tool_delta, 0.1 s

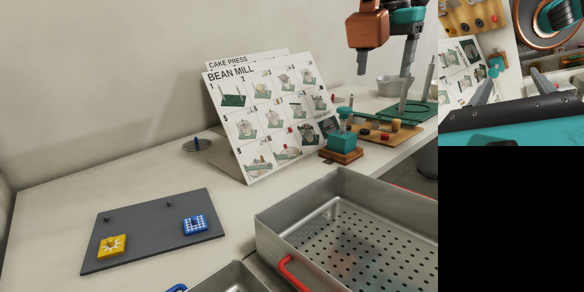R 358 112 587, 0 100 0, 56 0 -83, 80. Camera 343, -5 40 92, 99 11 0

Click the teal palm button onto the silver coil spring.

done
